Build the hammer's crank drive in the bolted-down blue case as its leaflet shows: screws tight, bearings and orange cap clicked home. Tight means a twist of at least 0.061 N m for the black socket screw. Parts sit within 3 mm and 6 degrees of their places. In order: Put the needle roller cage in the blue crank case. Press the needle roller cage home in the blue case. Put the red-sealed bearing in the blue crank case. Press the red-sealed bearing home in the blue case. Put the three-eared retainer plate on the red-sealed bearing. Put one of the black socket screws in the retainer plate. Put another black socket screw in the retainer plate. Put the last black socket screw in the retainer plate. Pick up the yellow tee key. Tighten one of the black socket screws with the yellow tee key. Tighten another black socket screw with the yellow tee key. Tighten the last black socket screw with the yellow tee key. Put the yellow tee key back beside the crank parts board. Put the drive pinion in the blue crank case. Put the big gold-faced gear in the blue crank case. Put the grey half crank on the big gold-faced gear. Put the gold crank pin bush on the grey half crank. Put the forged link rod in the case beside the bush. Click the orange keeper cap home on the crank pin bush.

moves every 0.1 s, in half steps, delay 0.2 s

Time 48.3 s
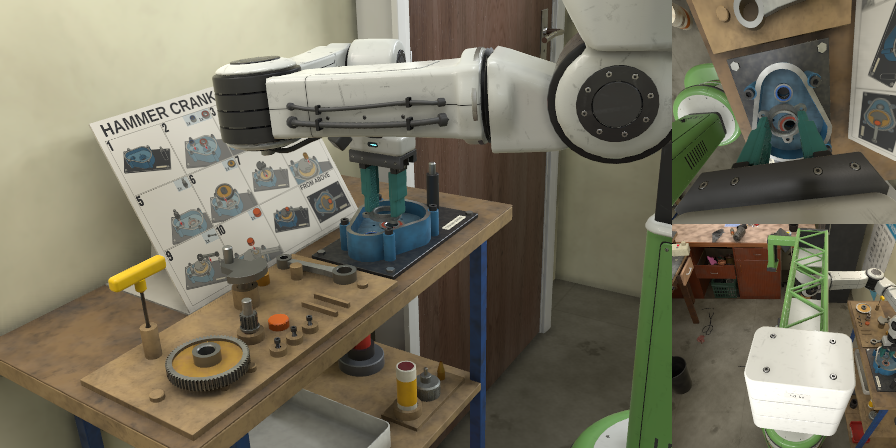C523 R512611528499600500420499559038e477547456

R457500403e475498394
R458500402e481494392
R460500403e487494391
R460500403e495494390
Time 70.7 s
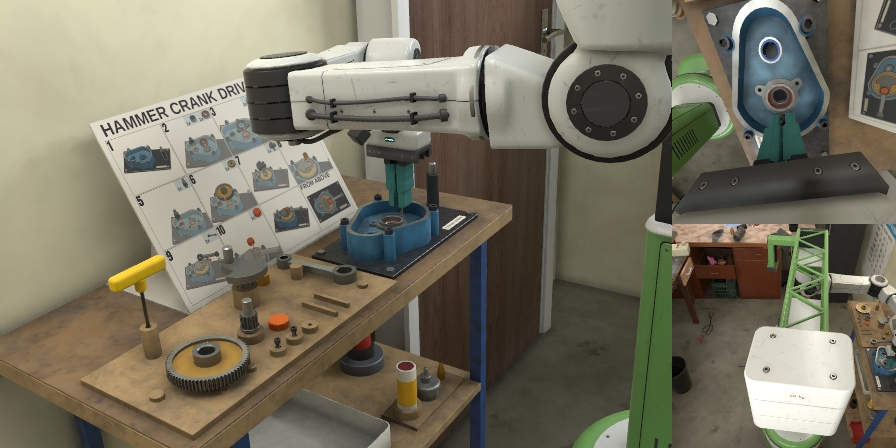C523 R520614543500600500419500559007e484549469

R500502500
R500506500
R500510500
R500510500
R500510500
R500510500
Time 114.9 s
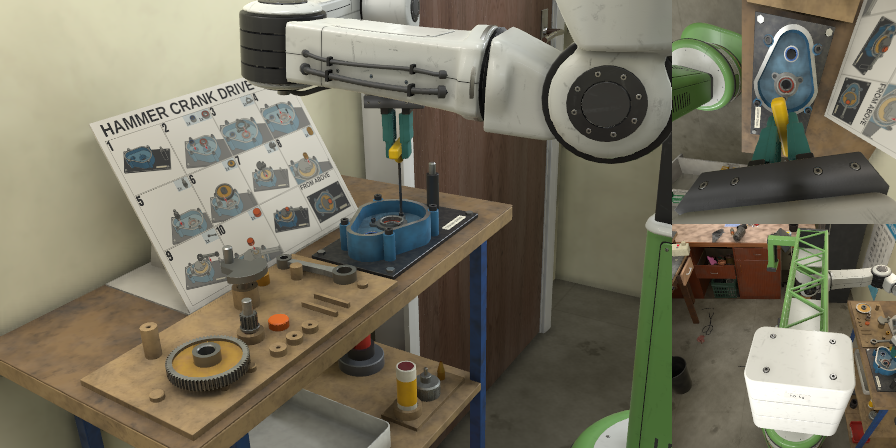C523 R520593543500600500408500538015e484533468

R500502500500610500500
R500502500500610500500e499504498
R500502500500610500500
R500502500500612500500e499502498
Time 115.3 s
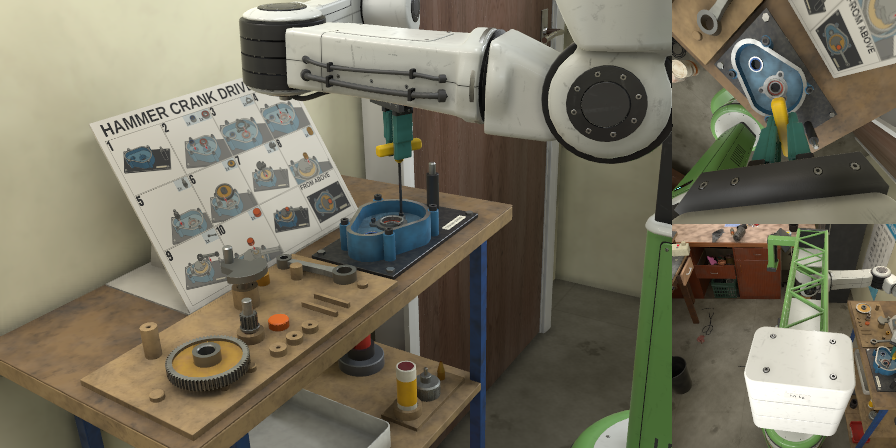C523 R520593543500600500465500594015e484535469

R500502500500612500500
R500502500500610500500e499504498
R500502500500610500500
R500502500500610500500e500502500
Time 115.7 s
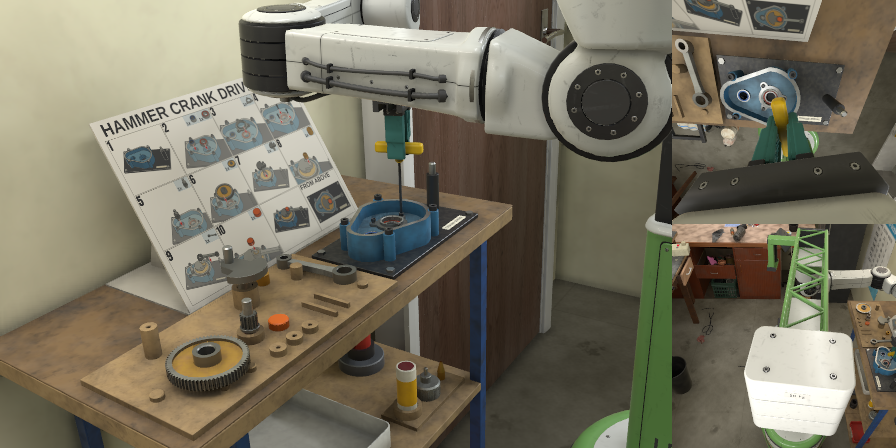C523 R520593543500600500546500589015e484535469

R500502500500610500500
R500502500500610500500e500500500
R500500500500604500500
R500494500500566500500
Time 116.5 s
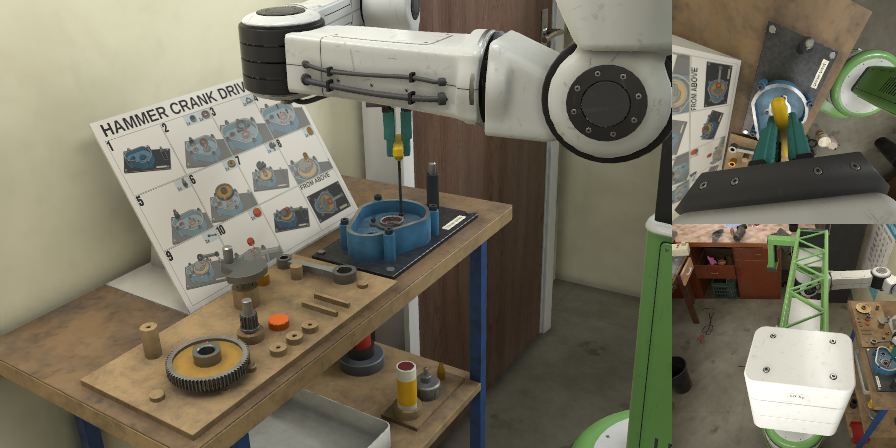C523 R520592543500600500600500494015e484536469

R500500500500390500500e501494502
R500500500500390500500
R500498500500390500500e501494502
R500500500500388500500
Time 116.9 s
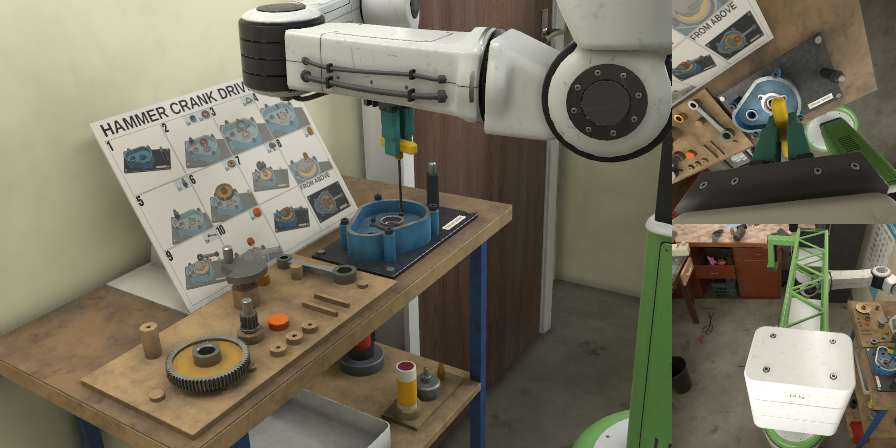C523 R520592543500600500582500558015e484535469

R500500500500388500500e501494502
R500500500500390500500
R500498500500390500500e501494502
R500498500500390500500
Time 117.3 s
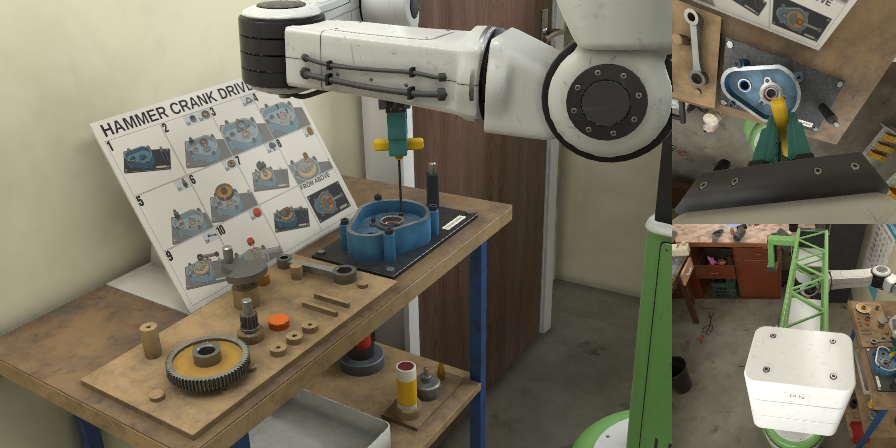C523 R520592543500600500502500600015e484534468

R500498500500390500500e501494502
R502500499500390500500
R502500499500390500500e501492502
R500500500500388500500
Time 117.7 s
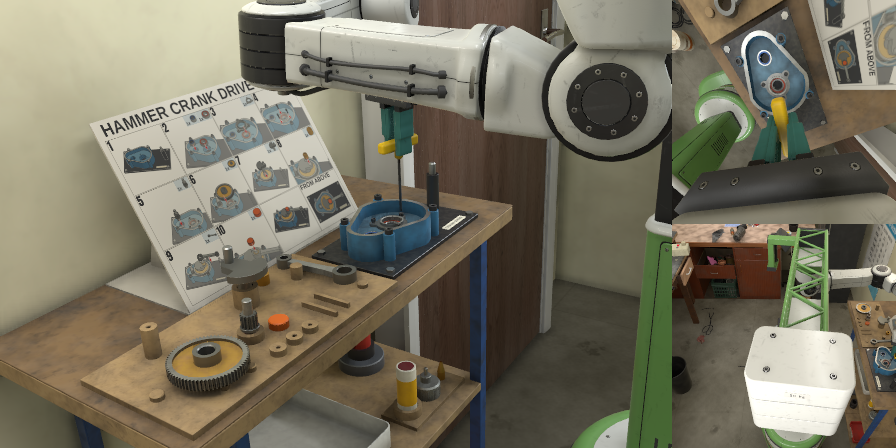C523 R520592543500600500436500577015e484533468

R500498500500388500500e502488499
R500500500499390498500
R500498500500390500500e501494502
R500498500500390500500e501490502
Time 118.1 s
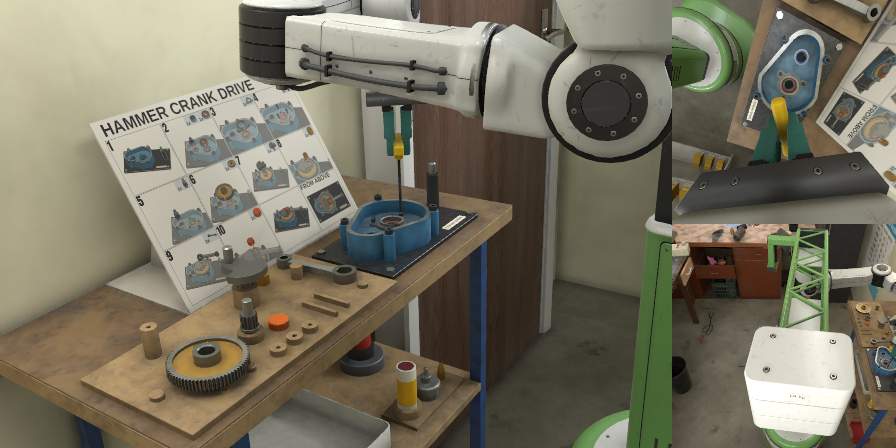C523 R520592543500600500400500495015e484532468

R500500500500390500500
R500500500500390500500e500490497
R500498500500388500500
R500500500500388500500e500488497
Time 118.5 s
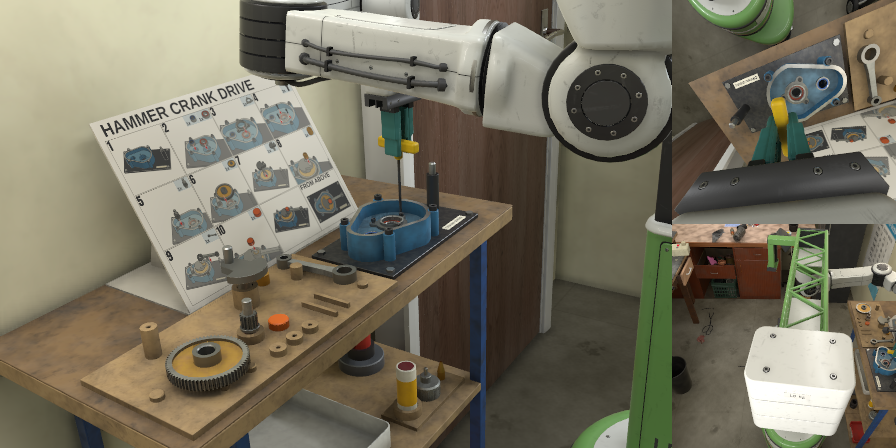C523 R520592543500600500436500423015e484531468

R500500500500390500500
R502498499500390500500
R500500500500398500500e500488497
R500502500500436500500
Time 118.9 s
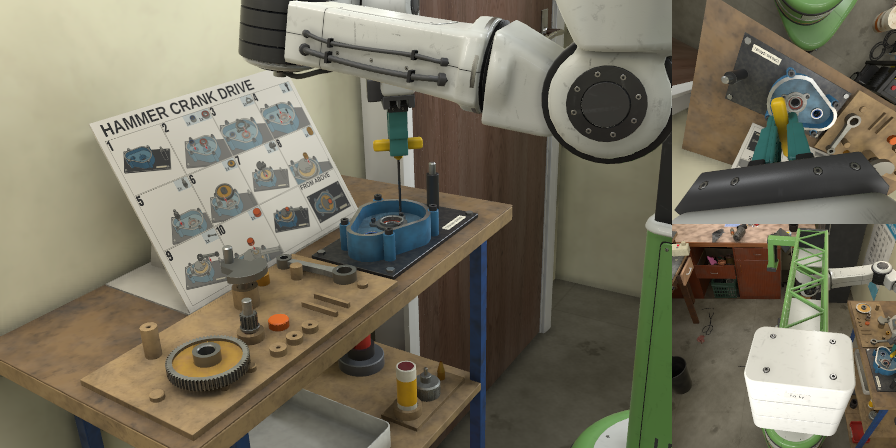C523 R520592543500600500513500401015e484528468

R501504502500476500500
R501508502
R500508500
hold
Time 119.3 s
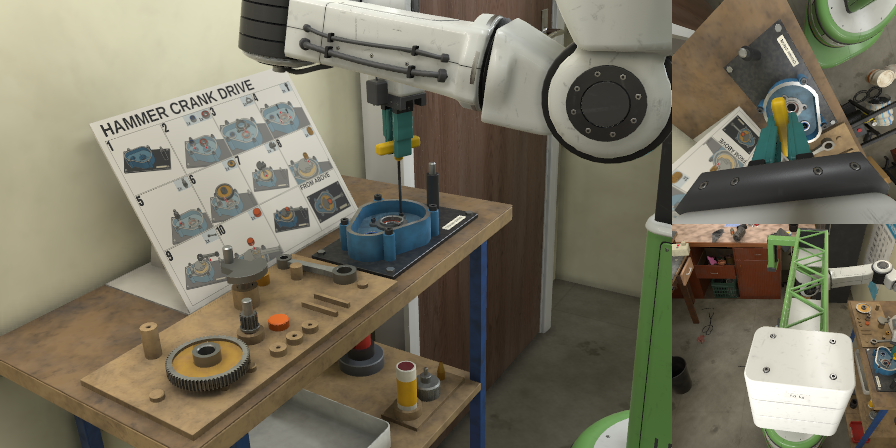C523 R520593543500600500550500413015e485527468

hold
R500502500501546502500
R500502500501592502500e498512501
R500502500500608500500
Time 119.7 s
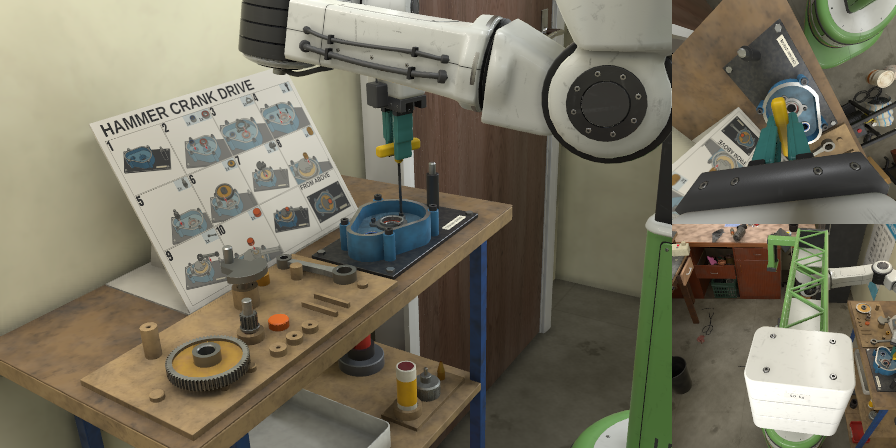C523 R520593543500600500546500411015e485528469

R498502501500610500500e498506497
R500502500500612500500
R500502500500612500500e498506497
R500502500500612500500
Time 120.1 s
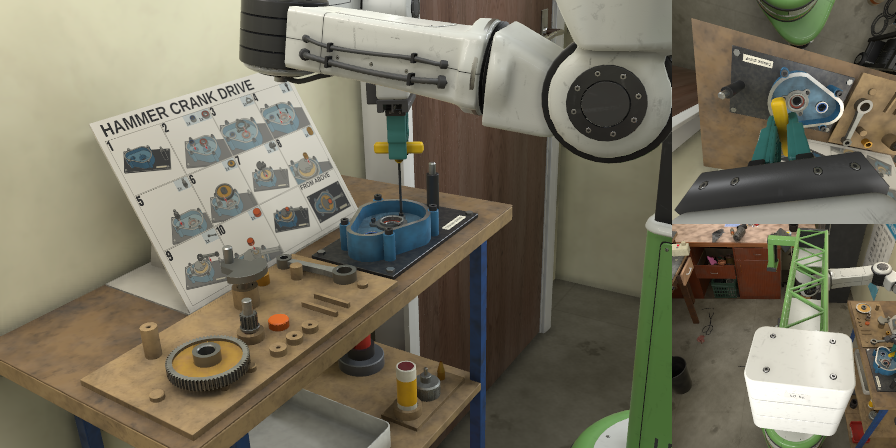C523 R520593543500600500469500405015e484530468

R500502500500612500500e498508497
R500502500500612500500
R500502500500612500500e498508497
R498502501500610500500
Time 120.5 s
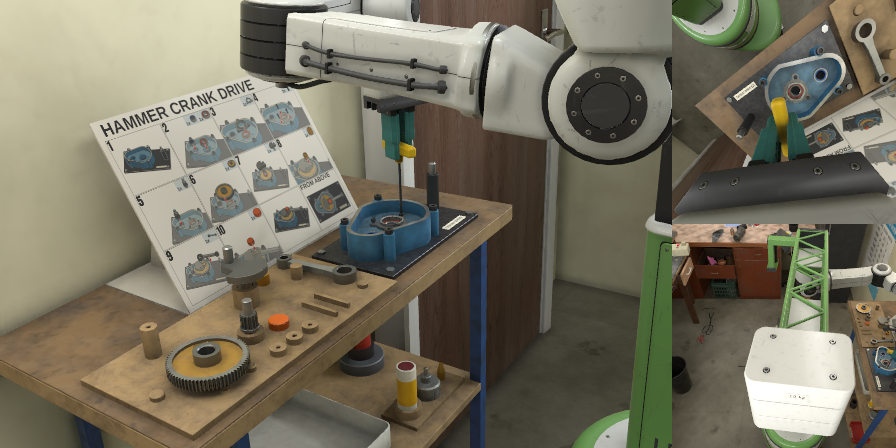C523 R520593543500600500414500449015e484531468

R500502500500610500500e498504497
R500502500502610499500
R500502500502612499500e498504497
R500502500500612500500
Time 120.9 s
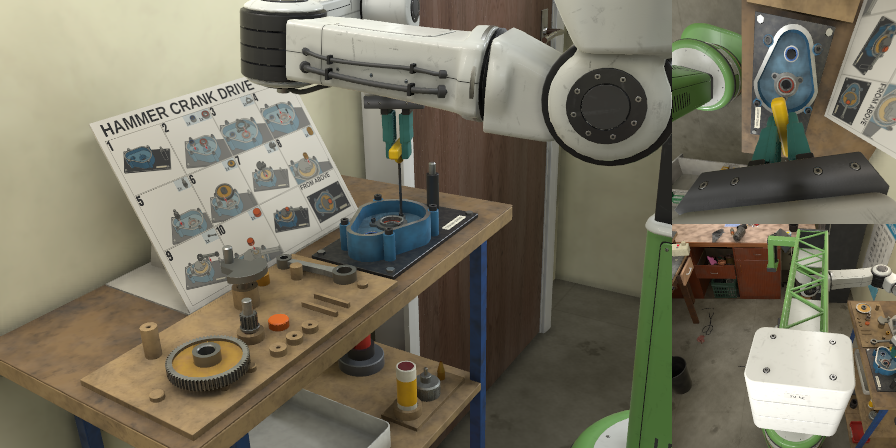C523 R520593543500600500404500529015e484533469

R501502502500610500500
R500502500500610500500e499504498
R500502500502610499500
R500502500502610499500e498502497
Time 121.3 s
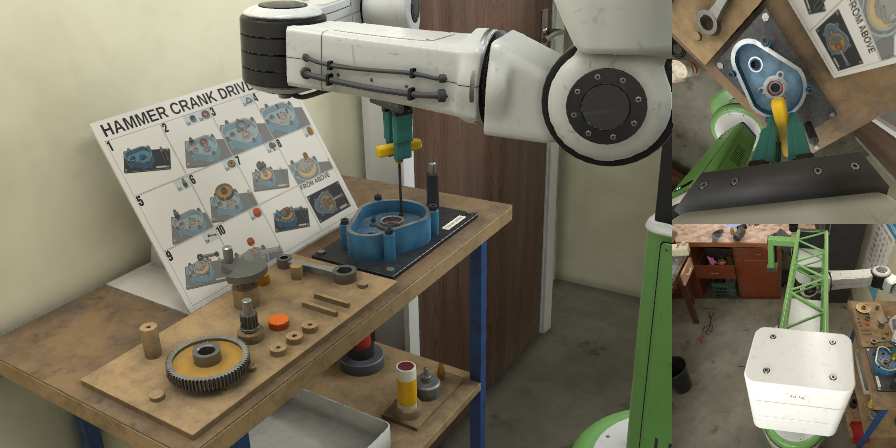C523 R520593543500600499466501594015e484534469

R500502500500610500500
R500502500500612500500
R500502500500612500500e499504498
R500502500500610500500
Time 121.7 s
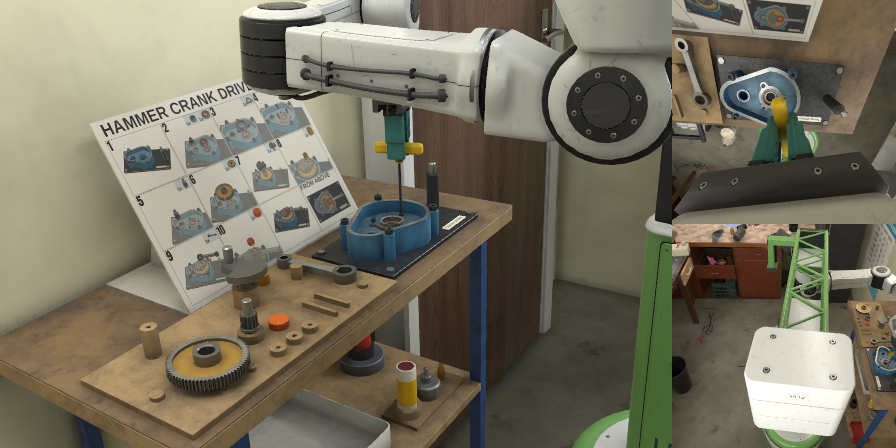C523 R520593543500600500546500589015e484535468

R500502500500610500500
R500502500500610500500e500500500
R500500500500602500500
R500494500500564500500
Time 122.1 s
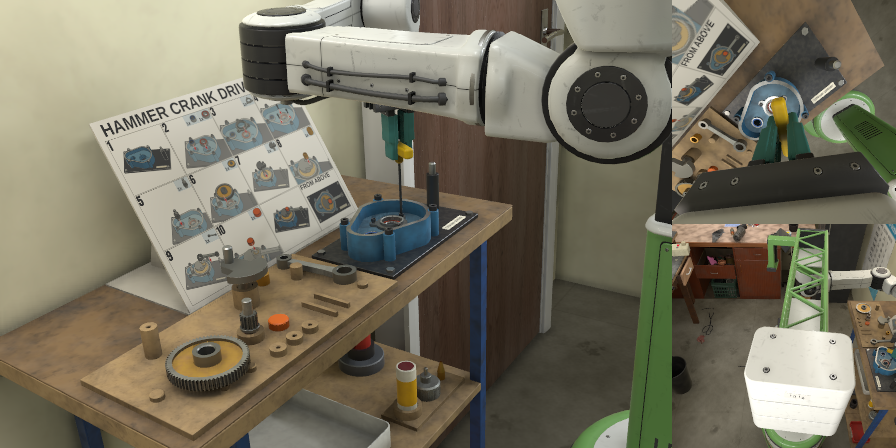C523 R520593543500600500596500527015e484536469

R500488500500516500500
R500488500500458500500
R500494500500414500500e501494502
R500500500500394500500
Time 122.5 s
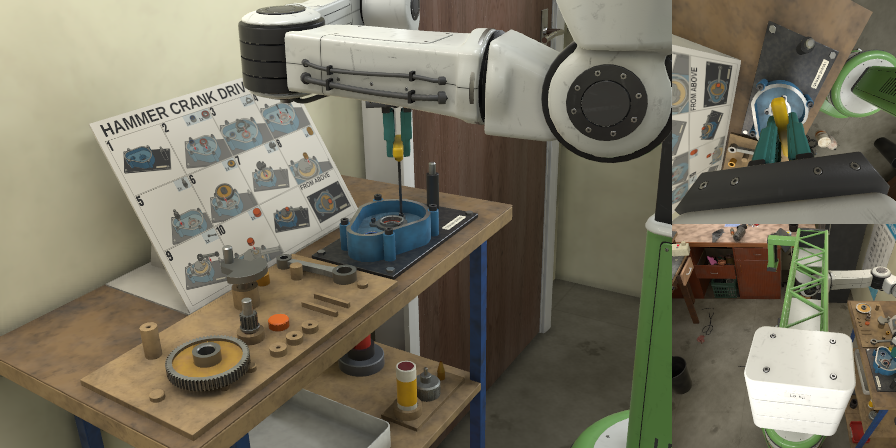C523 R520592543500600500600500494015e484536469

R500500500500390500500e501494502
R500500500500390500500
R500498500500390500500e501494502
R500500500500390500500
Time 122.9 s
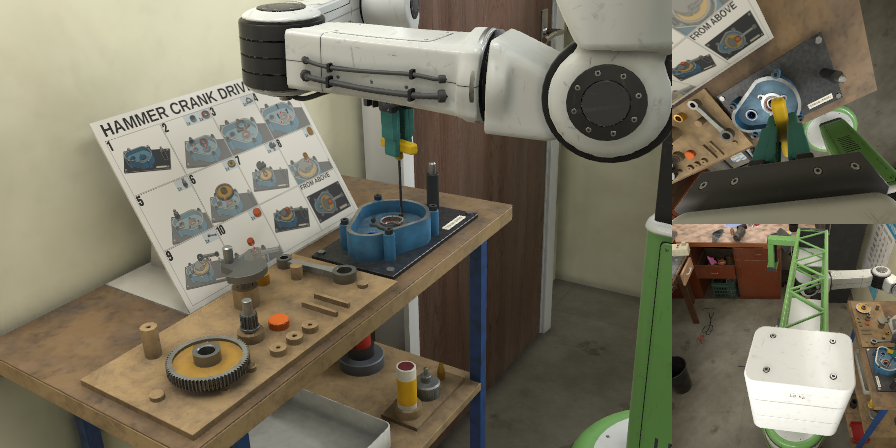C523 R520592543500600500575500566015e484535469

R500500500500390500500e501492502
R500500500500390500500
R500498500500388500500e501492502
R502500499500388500500
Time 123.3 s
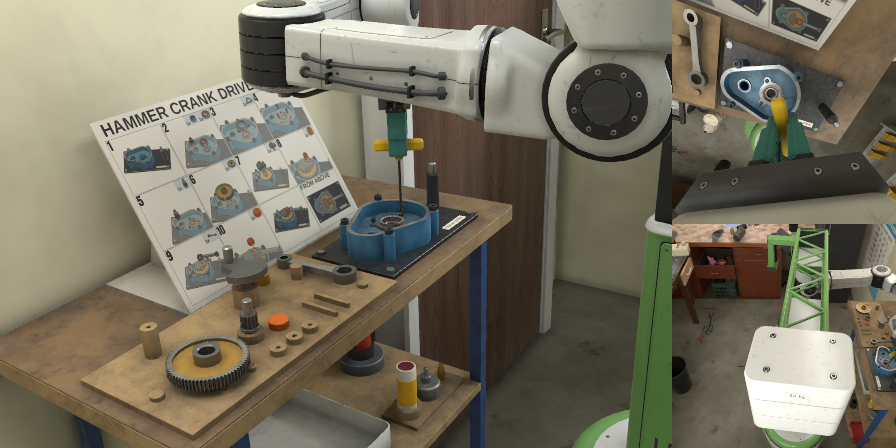C523 R520592543500600500503500600015e484534468

R502498499500390500500e502492503
R500500500500390500500
R500498500500390500500e502488499
R500498500499390498500
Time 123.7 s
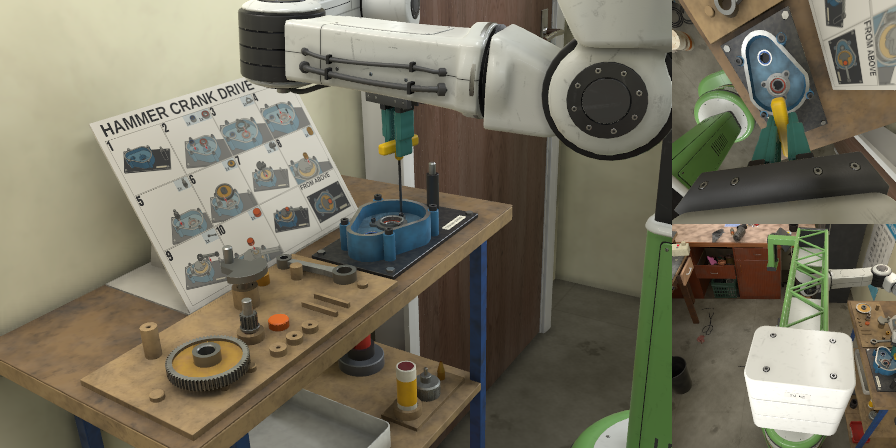C523 R520592543500600500428500570015e484533468

R500498500499390498500e502494503
R500500500500390500500
R500500500500390500500e501492502
R500500500500388500500
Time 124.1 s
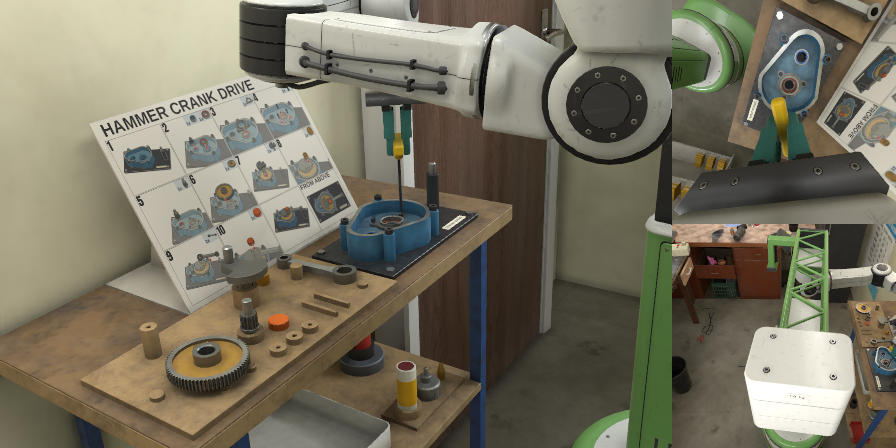C523 R520592543500600500400500495015e484531468

R500498500500388500500e502484499
R500500500500390500500
R500498500500390500500
R500498500500390500500e500488497
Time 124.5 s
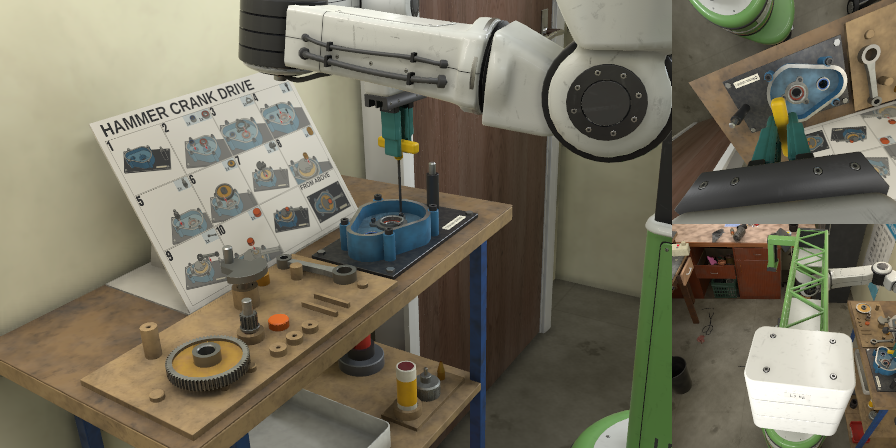C523 R520592543500600500436500423015e484529468

R502500499500390500500
R500500500500390500500
R500500500500396500500e502488499
R500502500500434500500
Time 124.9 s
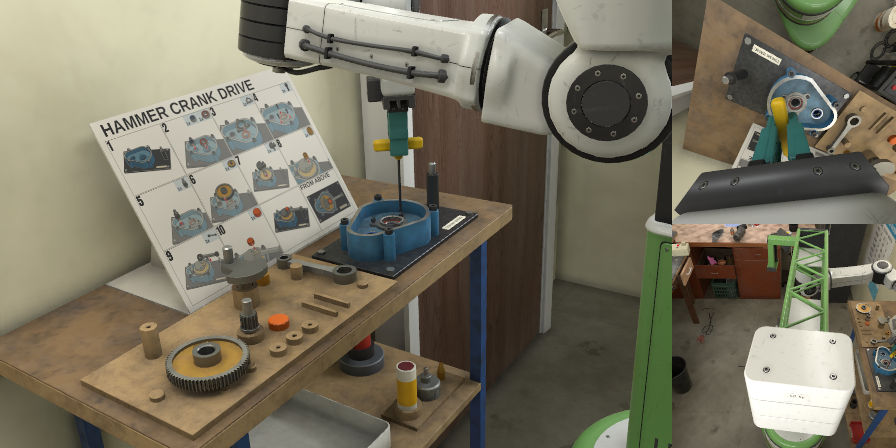C523 R520592543500600500513500401015e485527468

R503506500
R500508500500496500500
R500506500
hold
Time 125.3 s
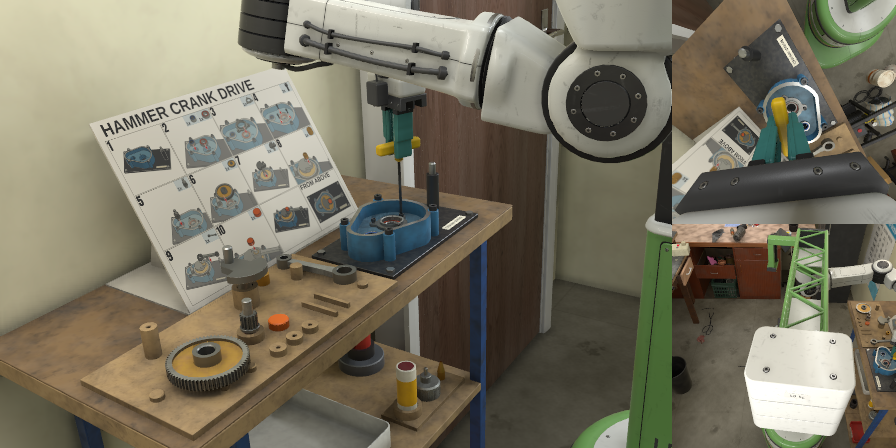C523 R520593543500600500550500413015e485526468

hold
R500502500500546500500
R500502500500592500500e498512501
R500502500500610500500
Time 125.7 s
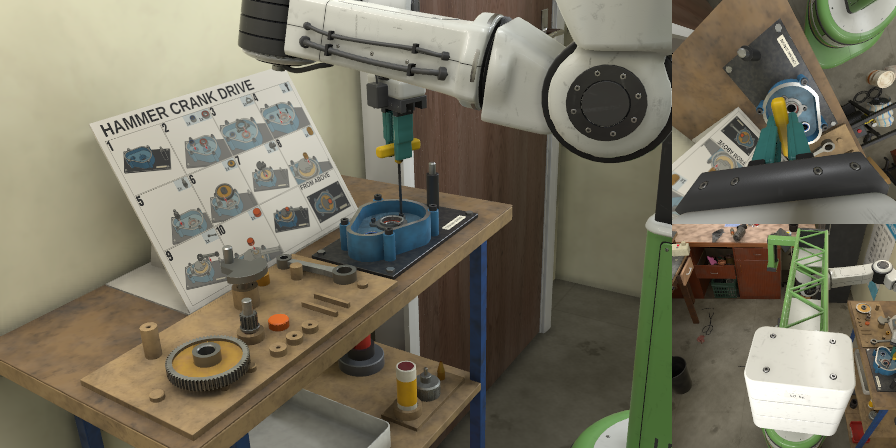C523 R520593543500600500547500412015e485526468

R500502500500610500500e498506497
R500502500500612500500
R500502500500612500500e498512501
R500502500500612500500
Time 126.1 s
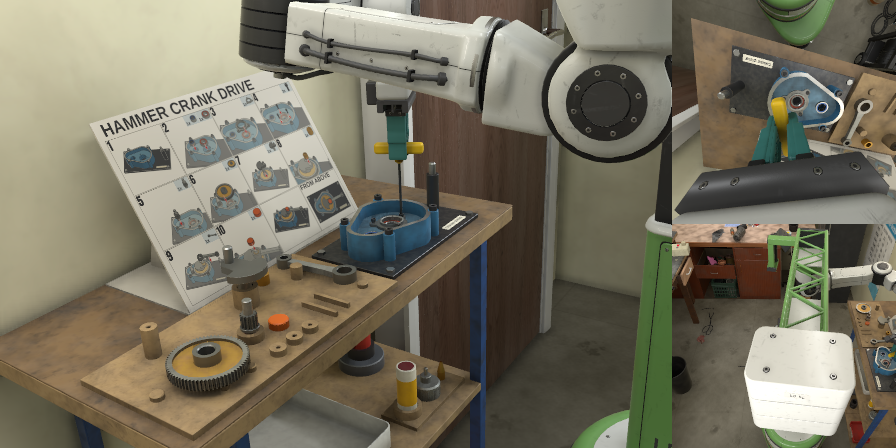C523 R520593543500600500479500402015e485529469

R500502500502612499500e498504497
R500502500502610499500
R500502500500610500500
R500502500500612500500e499506498
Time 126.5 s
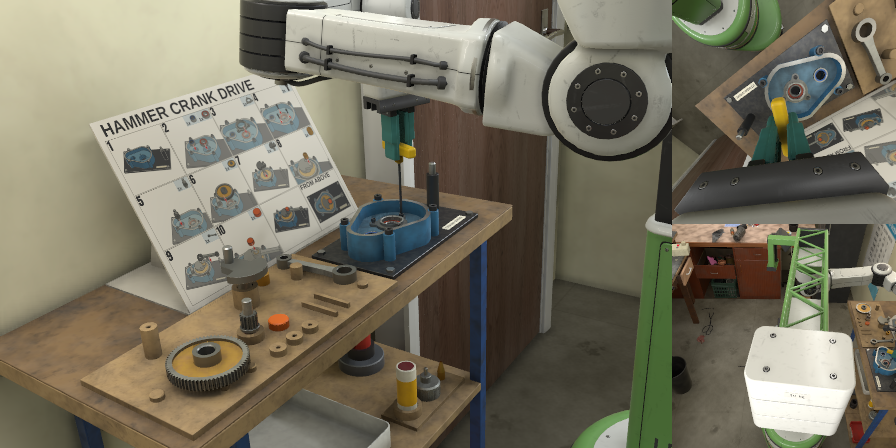C523 R520593543500600500409500459015e484530468

R500502500500612500500
R500502500500610500500
R500502500500610500500e499506498
R500502500502610499500
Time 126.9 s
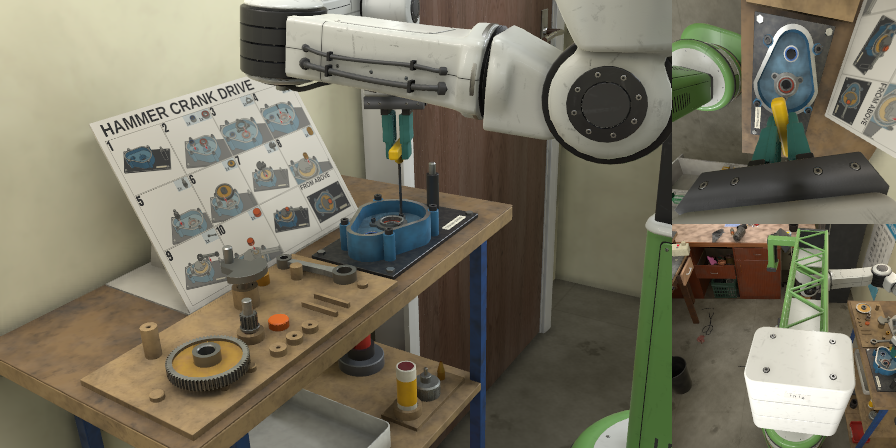C523 R520593543500600500408500539015e484532468

R500502500500610500500e498504497
R500502500500612500500
R500502500500612500500e499504498
R500502500500610500500
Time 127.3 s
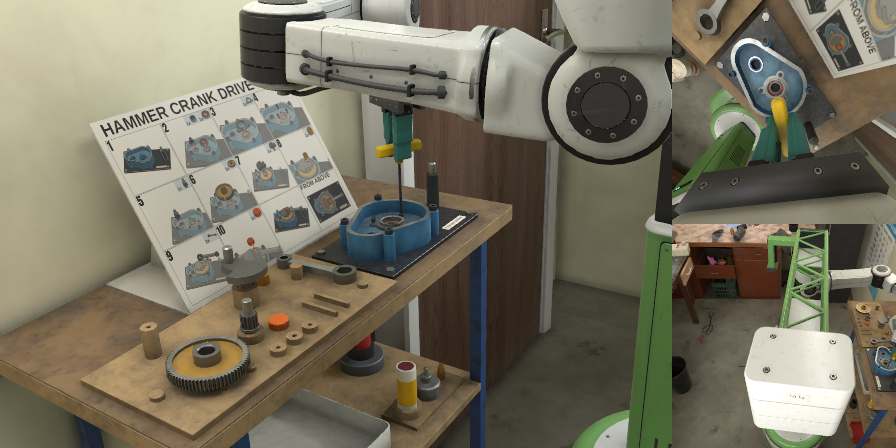C523 R520593543500600500466500594015e484533468

R500502500500610500500e499504498
R500502500500610500500
R500502500500606500500
R500500500500464500500e501496502
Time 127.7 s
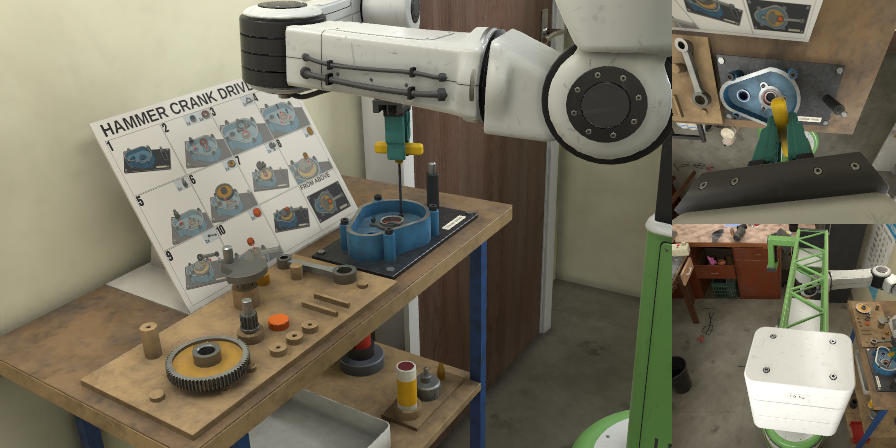C523 R520593543500600500545500589015e484534469

hold
hold
hold
hold
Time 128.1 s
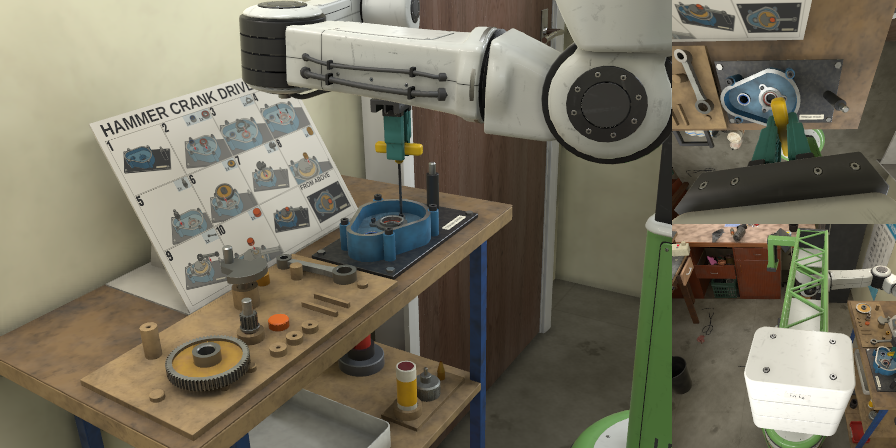C523 R520593543500600500541500591015e484534469

R500500500500512500500
R500496500500524500500
R500484500500518500500
R500472500500500500500
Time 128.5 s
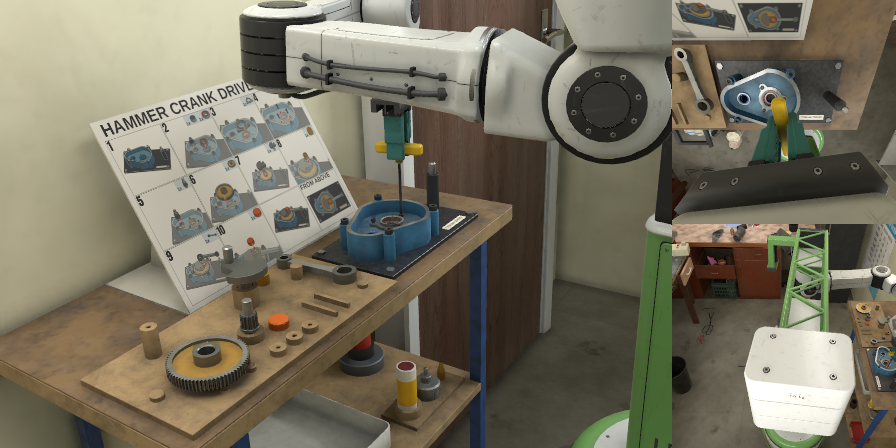C523 R520593543500600500546500589015e484534469

R500476500500462500500
R499484498500428500500e499484496
R496488498500406500500e499482496
R493490497500398500500e498486494
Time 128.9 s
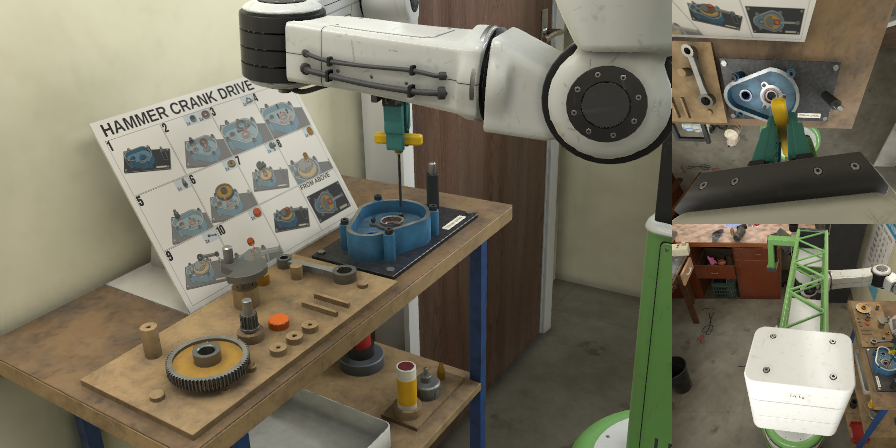C523 R520589543500600500533500594015e484533468

R492492496500396500500e496490491
R489492495500394500500e496490491
R489494495500394500500e497490492
R489496495500394500500e497490492
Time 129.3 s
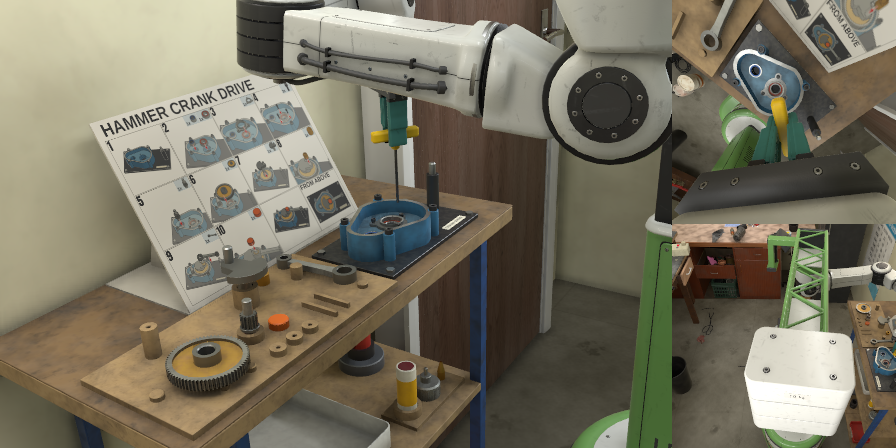C523 R518587542500600500459500591015e484530467

R491496494500396500500e497490492
R489496495500396500500e498488494
R488498494500394500500e497490492
R488498494500394500500e497492492
